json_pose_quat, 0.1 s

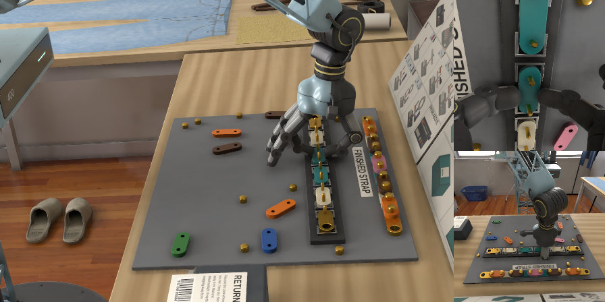R 753 29 787, -14 0 -99, -99 0 14, 18, tips 0 -22 157, 30 95 177, 0 19 160, -30 97 176. Camera 714 -1305 1512, -10 88 -47, 99 6 -9
{"arm": {"position": [0.753, 0.029, 0.787], "rotation": [0.050, 0.707, -0.704, -0.050], "gripper": 0.018, "thumb": [0.000, -0.022, 0.157], "index": [0.030, 0.095, 0.177], "middle": [0.000, 0.019, 0.160], "ring": [-0.030, 0.097, 0.176]}}

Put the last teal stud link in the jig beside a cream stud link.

{"arm": {"position": [0.753, 0.029, 0.786], "rotation": [0.051, 0.707, -0.704, -0.051], "gripper": 0.003, "thumb": [0.000, -0.019, 0.156], "index": [0.030, 0.094, 0.177], "middle": [0.000, 0.013, 0.157]}}
